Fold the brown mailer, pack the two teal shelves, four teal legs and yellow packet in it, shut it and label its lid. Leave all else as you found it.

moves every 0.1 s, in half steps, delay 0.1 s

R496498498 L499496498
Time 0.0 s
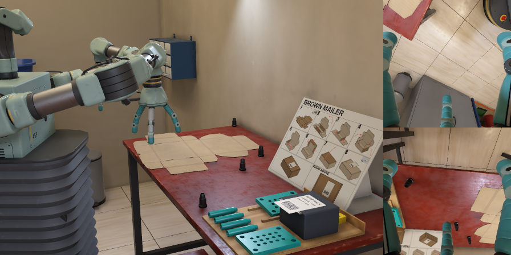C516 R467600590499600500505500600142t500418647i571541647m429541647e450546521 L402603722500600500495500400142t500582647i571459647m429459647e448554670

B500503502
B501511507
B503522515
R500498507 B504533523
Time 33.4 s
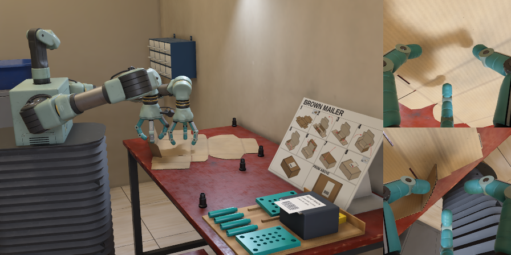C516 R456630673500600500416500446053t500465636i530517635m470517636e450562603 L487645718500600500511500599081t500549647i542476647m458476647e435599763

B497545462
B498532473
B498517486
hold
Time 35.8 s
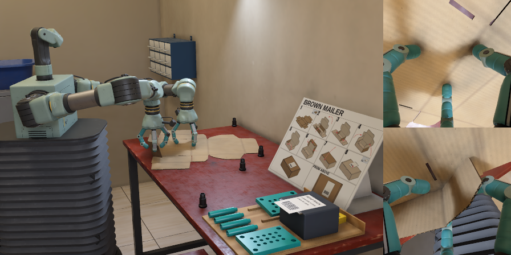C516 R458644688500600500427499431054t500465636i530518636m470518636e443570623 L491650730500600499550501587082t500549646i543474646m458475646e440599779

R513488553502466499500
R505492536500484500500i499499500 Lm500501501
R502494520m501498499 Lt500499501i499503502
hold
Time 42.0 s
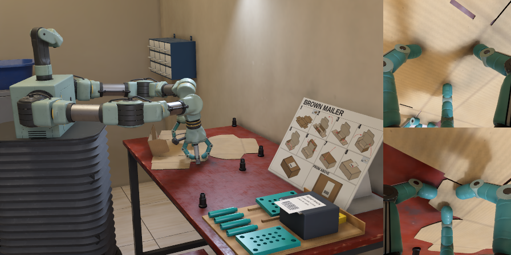C516 R502654675509599514500486599032t500475632i520511631m479512632e444591620 L491650730499600499550501587082t500550646i542476647m458476647e440599778

R499482505514498501500t500500502 Lt500500501
R498474504516498500500t500502501
R499468503519498501500t500503500i500499499 Li497505501
R499464505521500499500t500504499
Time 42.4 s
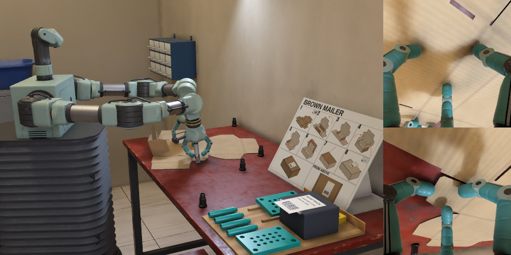C516 R501650676509597522499478597035t500472635i521513634m479512632e444591616 L491650730499600499550501587082t500549647i542475647m458475647e440599778

R499462510523500500500t500505498
R498460517519500501500t500505497 Lt500499500
R499458526514498501500t500506497
R498458536t500506497
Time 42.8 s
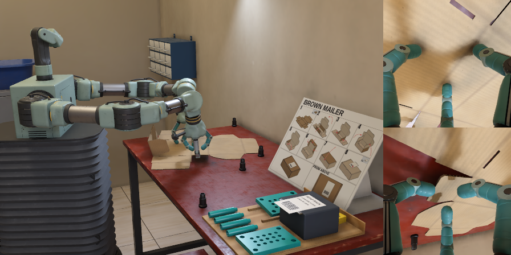C516 R501645677509594532500468595034t500473634i521512633m479512632e443591613 L491650730500600499550501587082t500550647i543475647m458476647e440599778

R500460547503498501500 L498530504502502499500
R498466557497500499500t500505498
R499472566494500501500
R499482573491500501500t500501501
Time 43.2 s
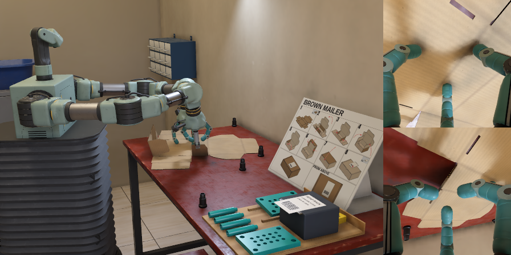C516 R502637685509594533499467594030t500480629i521512633m479512632e444586619 L491650730500600499550501587082t500549647i542475647m458476647e440599778

R498492575489500502500t500499503
R500504574490500499500t500497504
R499516573490502499500t500496504 Li497506500
R500530567t500494504 Lt500498499
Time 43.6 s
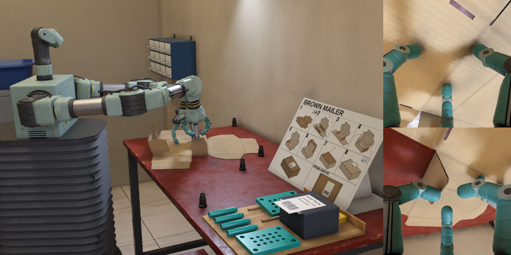C516 R502636696509596528499472596029t500481630i521512633m479512632e446583629 L491650730500600499550501586082t500549647i542475647m458475647e440599778

R501540564498502497500t500494504 Lm499497500
R500548556505500497500 Lt500498500
R500554547512498497500t500498501 Li497507501
R500552535515498498500
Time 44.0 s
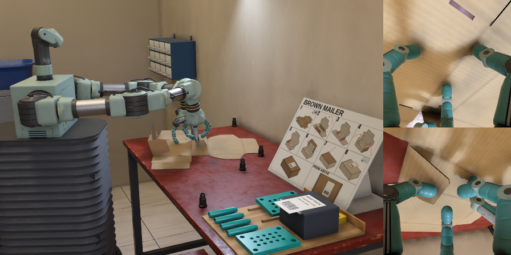C516 R502643706510596527499473596033t500475634i521512633m479512632e446587640 L491650730500600499550501586082t500549646i542474646m458475646e440599779

R500546523513500499500 Lm499498501
R499522510t500500499 Li496508502
R500496496t500501499
R501466481
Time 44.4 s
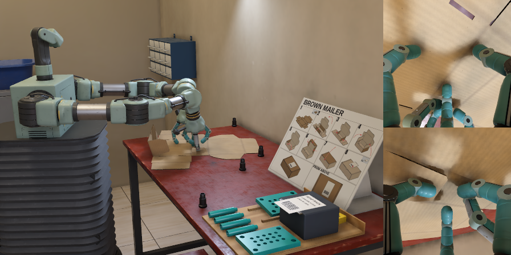C516 R502649710511594534499466594033t500474633i521512633m479512632e446594640 L491650730500600499550501586082t500549646i542475646m458475646e440599778

R501444469t500500499i501501500 L497528502i497505501m501500501
R497436467498498501500 L498522504t500495500i494505500m506503500
R494440471496496500500t500497500i503502500m497502501 L497512506t500490499i488508499m512507499
R489454481493492500500t500497500m497502500 L497494511t500481497i477514495m523513495
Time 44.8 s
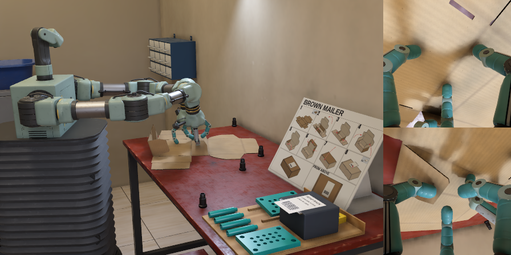C516 R501640705510594533498467594035t500474633i522513633m478512632e446587635 L491650730499600499551501586080t500547646i542475646m458476646e440599778

R485468490488490500500t500497500i503502500m496503500 L497476515t500472493i465521488m535520488
R482476497486488499500t500497500i503502500m496502500 L502462522501496497500t500474490i468519485m531518485
R478476499486488499500t500497500m497502500 L503458528498490497500t500508498i512494499m489494499
R478478499486488499500t500496502i504502502m496502502 L506472538495484496500t500514500i513493496m488493496
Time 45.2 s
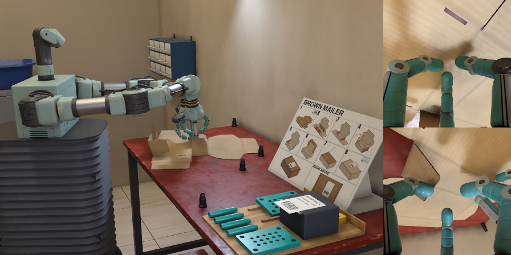C516 R499635704509596527492474596044t500470633i526515633m474515633e446582636 L492646734500600500549500587014t500521639i510494635m489494635e439596781

R479480501486488499500t500498501i503501501m498501501 L510490545494478497500t500508497i514492497
R478484502486486499500t500495504i505503504m496503504 L514502552494476497500t500502494i510494499m490494499
R476486503486484499500i504503505m496503505 L518506554494474497500i505497500m494497500
R467494503483478498500t500495505i505503506m495503506 L516506555494474497500
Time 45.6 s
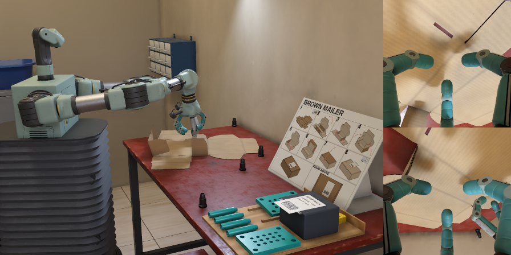C516 R496632704507598519484482597054t500465636i531518637m470518636e445578638 L494646742502600496537503593049t500532635i528484636m472484635e437597787

R458502508482474497500i502501503m497501503 L515506554492474495500t500498497i498501497m501501497
R451510511480470498500t500495506i504502505m496502505 L516506555491474496500t500496498i496502498m504502498
R447516513480468498500t500498502i501501502m499501502 L516506555492474498500t500497498i498501498m502501498
R447518513481466499500t500494506i505503506m496503506 L518506554492474498500t500497499i497502499m503502499
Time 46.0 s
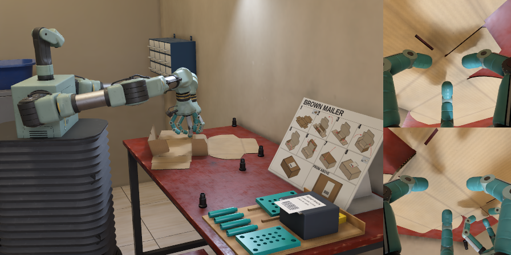C516 R490634705507599511470492595063t500461642i534520642m465520641e445575640 L497647751505600492524507597045t500530633i526485633m473485633e434599791

R448524514481466499500t500497502i501501502m499501502 L517506553492474498500i496503500m504503500
R454542513485472502500t500496504i503502504m496502504 L514506552492474498500i496502500
R463564512489480502500t500498502i502501502m498501502 L513504550494476497500t500498500i497502500m504502500
R477578509 L512504540495480499500t500496499i497502498m503501498
